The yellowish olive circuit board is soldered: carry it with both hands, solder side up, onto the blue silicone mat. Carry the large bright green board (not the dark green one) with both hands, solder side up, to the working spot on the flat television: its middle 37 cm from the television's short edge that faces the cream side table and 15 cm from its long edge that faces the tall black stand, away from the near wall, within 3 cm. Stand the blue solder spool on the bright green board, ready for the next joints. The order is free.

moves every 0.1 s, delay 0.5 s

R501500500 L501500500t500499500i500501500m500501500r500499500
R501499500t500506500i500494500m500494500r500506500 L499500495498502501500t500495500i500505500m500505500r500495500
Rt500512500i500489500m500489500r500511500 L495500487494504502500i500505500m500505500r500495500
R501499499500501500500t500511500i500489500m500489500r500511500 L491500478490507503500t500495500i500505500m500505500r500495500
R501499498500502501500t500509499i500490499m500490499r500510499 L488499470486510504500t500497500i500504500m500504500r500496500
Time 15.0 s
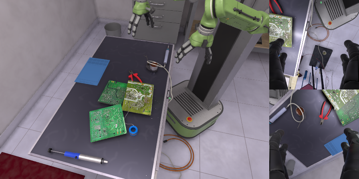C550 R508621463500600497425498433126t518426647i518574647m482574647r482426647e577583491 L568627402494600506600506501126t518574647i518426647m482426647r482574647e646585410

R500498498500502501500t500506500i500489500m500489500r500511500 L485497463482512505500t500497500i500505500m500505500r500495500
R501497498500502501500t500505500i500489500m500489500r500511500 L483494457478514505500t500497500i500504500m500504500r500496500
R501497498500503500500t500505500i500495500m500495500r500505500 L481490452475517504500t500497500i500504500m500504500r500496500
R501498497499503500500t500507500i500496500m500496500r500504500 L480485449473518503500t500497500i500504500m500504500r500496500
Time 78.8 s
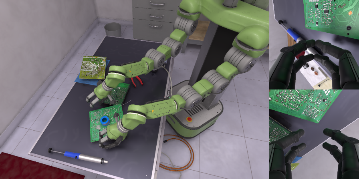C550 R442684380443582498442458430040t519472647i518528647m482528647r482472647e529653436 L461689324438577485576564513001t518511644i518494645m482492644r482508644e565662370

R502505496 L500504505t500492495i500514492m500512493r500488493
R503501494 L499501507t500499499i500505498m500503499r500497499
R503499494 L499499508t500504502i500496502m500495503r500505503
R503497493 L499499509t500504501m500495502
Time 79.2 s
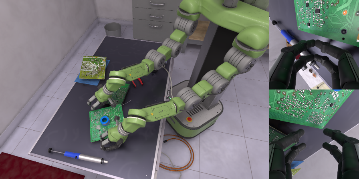C550 R442692380443582499442459430040t519472647i518528647m482528647r482472647e530657437 L461697324438577485576564513000t518506643i518496644m482495642r482505642e566666371

R503498492 L498499510t500499500i500501500m500501500r500499500
R504498492 L498499511t500486493i500519489m500519489r500481489
R505498493t501505499 L497499510t500476486i500532477m500533478r500467478
R505497494t501508499 L497497510t500475485i500534474m500534476r500467476
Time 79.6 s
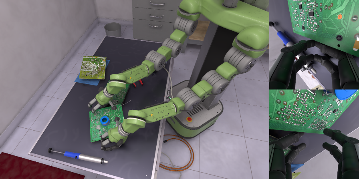C550 R443694378443582498442458430040t519472647i518528647m482528647r482472647e530656436 L460700326438577485576564513000t518508643i518496644m482494643r482506642e566667372

R505493495t502510499 L497493509t500476486m500533477r500467478
R506487495t502512498 L497487509i500534475m500533477
R506480495t502514497 L497480509t500476486m500534477r500467478
R506476495t502516497 L498476509i500535475r500467477
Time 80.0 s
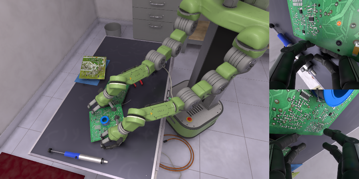C550 R442693376442582499443459429046t517465647i518528647m482528647r482472647e529654434 L461699327438577485576564512000t518507643i518496644m482494643r482505642e566668372

R506474495t503517496 L498475508r500466477
R506478495t503519496 L498480508t500476486m500535476
R505485495t503519496 L497487509i500536474
Rt502520496
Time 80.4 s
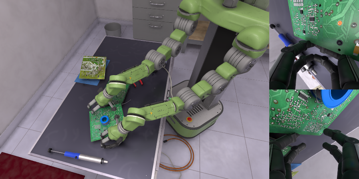C550 R442691376442582499444459428048t517464648i518528647m482528647r482472647e529653434 L460697327438577485576564512000t518506643i518496644m482495643r482504643e566667372

Rt502520495 Lt500475485m500536475r500465475
hold
Rt502519494
R509496495t502519494 L499496511i500537473
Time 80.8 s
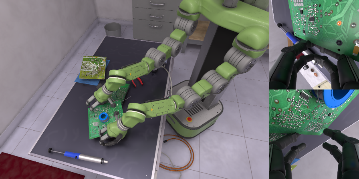C550 R442683376442582499444459428045t518466647i518528647m482528647r482472647e529649434 L461689327437577485576564512000t518505644i518496644m482495644r482504644e565663372

R516494498498504499500t502519494 L502495513500502500500
R523492501498506499500 L507494515500504500500
R530491504497508499500 L511492518501506500500
R536491507497510499500t501518495 L515492520501507500500
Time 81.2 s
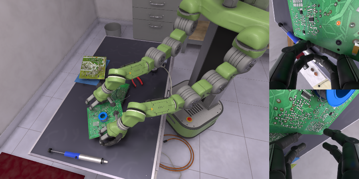C550 R442683377442582499444459428042t518470647i518528647m482528647r482472647e529649434 L461689327438577485576564512000t518505644i518496645m482495644r482504644e565663372

R542492510498512499500 L518493523500509500500
R547493512499513499500 L522495526500510500500m500536474
R552496514499514499500 L525496528501511500500
R555497514498515499500 L527497529501512500500
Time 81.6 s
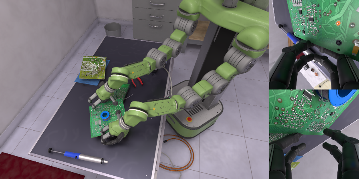C550 R448681379442582501441459430040t519472646i518528647m482528647r482472647e532653435 L464688329437577488576564509000t518505644i518496645m482495644r482504644e567666372

R556498514498516499500 L527498529501513500500
R553500513498516499500t502518495 L526500530501513500500
R549503512499515499500 L524504529501512499500
R543506509499514499500 L521507527500510499500
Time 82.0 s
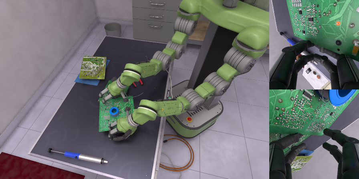C550 R465680387442581508433459438040t518472646i518528647m482528647r482472647e542660439 L474686335436577496577564499000t518505644i518496645m482495644r482504644e574673373

R536508506498513499500t503519495 L518509524500508500500
R529508504498511498500 L514509522501507500500
R523507502498509498500t503520494 L511508520501505500500
R516507499498508499500t503521494 L507507517500504500500
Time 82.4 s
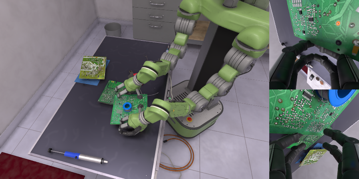C550 R483680394444581516425458449041t518471647i518528647m482528647r482472647e551664443 L485687341436576505575564488000t518505644i518496645m482495644r482504644e580677374

R509511496 L503511514
R504513495t503522494 L500513512
R502513494t503522493 L500514512
R502509494 L500511512
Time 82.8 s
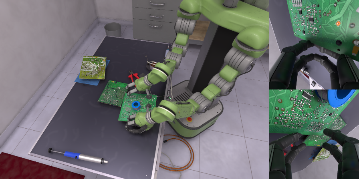C550 R497684399446581523420459457042t518470647i518528647m482528647r482472647e560667448 L493691347437576513574564479000t518505644i518496645m482495644r482504644e586683376

R502505494t502523493 L500508512
R502503494 L499506512
R501501494t502524492 L499504512
R501499494
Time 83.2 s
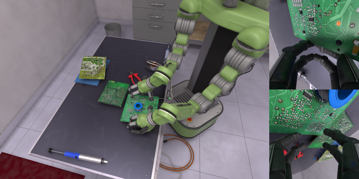C550 R499691400447581524419460458042t519470647i518528647m482528647r482472647e561670449 L494697347437577514573564478000t518505644i518496645m482495644r482504644e588686377

L500502512
hold
Rt502523492e500487498
Re500487498
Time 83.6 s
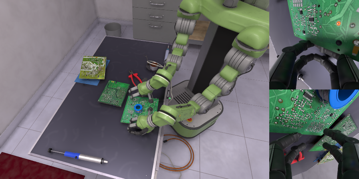C550 R499693400447581524419460458042t519470647i518528647m482528647r482472647e561673449 L494699347437576514573564478000t518505644i518496645m482495644r482504644e589687378

Re499489497 Le501505506
hold
hold
hold
R502498496t502518494i500505500m500505500r500495500 L499502510
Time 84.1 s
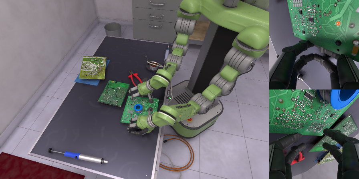C550 R499694400447582524419460457040t519472646i518528647m482528647r482472647e562671450 L494699347437576514573564478000t518505644i518496645m482495644r482504644e589687378

R502498498t502511496i500510500m500510500r500489500 L499502508
R503499500t501507497i500511500m500511500r500489500 L499501506
R503500502t501504498r500492500 L499501503
R503500504t501501499 L499500501
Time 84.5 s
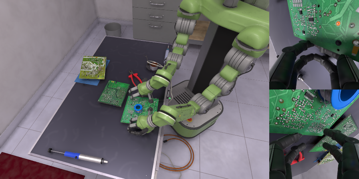C550 R499694400447582524419460457040t519472646i518528647m482528647r482472647e562670451 L494699347437576514573564478000t518505644i518496645m482495644r482504644e589688378

R503500506t501498500 L499500498
R503500507t500494501 L499500497
R503500507t499490502 L499499495500499500500t500477486i500534475m500533477r500467478
R502499506t498489502 L499497495t500476486i500535474m500534476r500466477
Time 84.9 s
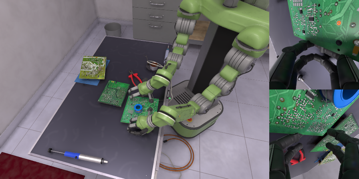C550 R500694401448582524418459459048t519474645i518538647m482538647r482462647e562671452 L493700347437576515573564478000t518505644i518496645m482495644r482504644e589687377

R501497506t499492501 L499496496t500475484i500537472m500536474r500465475
R501490504 L500491497
R501484503t500498500 L500484498
R501476502 L500475499
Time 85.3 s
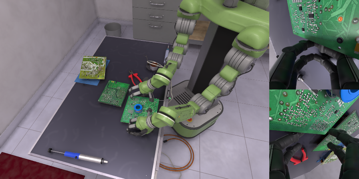C550 R501695403448582524417459462055t520469646i518540647m482539647r482460647e563672454 L493700346437577514573564478000t518505644i518496645m482495644r482504644e588687377

R500472502 L500472499t500477486i500533476m500533477r500468478
R500480502 L500480499t500484491i500525484m500525485r500476485
Lt500491495i500516491m500515492r500485492
R500499501 Lt500498498i500506496m500506497r500495497
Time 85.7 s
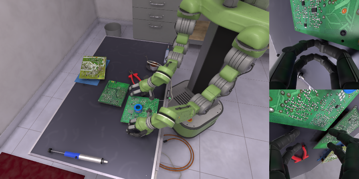C550 R501691405448582524417459462063t519461647i518540647m482539647r482460647e564670454 L492696344437576514573564478000t518505644i518496645m482495644r482504644e587685375

Lt500502500i500500499m500499500r500501500
R500498501i500499500m500499500r500501500 L501498501t500502500i500499500m500499500r500502500
R501493501t500505499i500493499m500493499r500507499 L501492501t500509502i500491502m500491502r500509502
R501487501t500502500i500498500m500499500r500502500 L501486501t500522502i500476503m500477502r500523502
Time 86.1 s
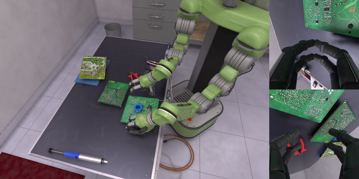C550 R501684405448582524417459462063t519460647i518540647m482539647r482460647e563665454 L492689344437576514573564478000t518506645i518496645m482495645r482505644e585681374

R501482501t500506499i500493499m500493499r500507499 L500482501t500529501i500467501m500469501r500531501
R500480501t500499500i500502500m500502500r500498500 L500480501t500523500m500475500r500525500
R500482501e497492494 L500481501t500511499
R500484501t500497501 L501484501t500503500r500505500
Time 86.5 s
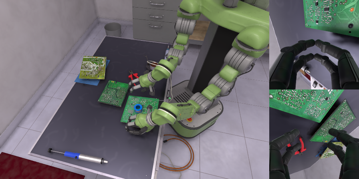C550 R501683405448582524417459462061t519461646i518538647m482538646r482462646e563664454 L492688344437576514573564478001t518510645i518493646m482491646r482509645e585680374

R500489501 L501489501i500499500m500499500
R500492501 L500492501
Lt500499500r500499500
hold
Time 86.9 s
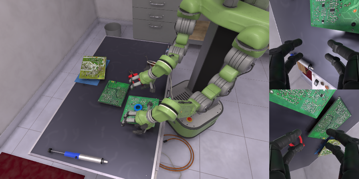C550 R501675405448582524417459462056t519463646i518536646m482536646r482464646e563659453 L492681344437576514573564478061t518539646i518462647m482462647r482538647e583676373

Li500501500m500501500
Lt500499500r500499500
hold
hold
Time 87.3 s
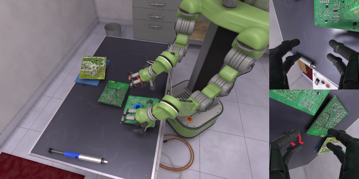C550 R501672405448582524417459462059t519462647i518537646m482537646r482462646e562657452 L492678344437576514573564478063t518539647i518461647m482461647r482539647e582674372

hold
hold
hold
hold
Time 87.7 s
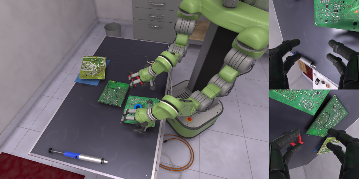C550 R501672405448582524417459462059t519462647i518537646m482537646r482462646e562657452 L492678344437576514573564478061t518538647i518461647m482461647r482539647e582674372

hold
hold
hold
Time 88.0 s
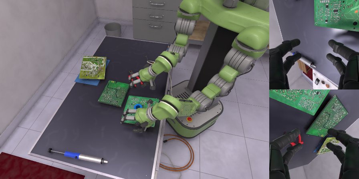C550 R501672405448582524417459462059t519462647i518537646m482537646r482462646e562657452 L492678344437576514573564478061t518538647i518461647m482461647r482538647e582674372

hold
R501499501
done
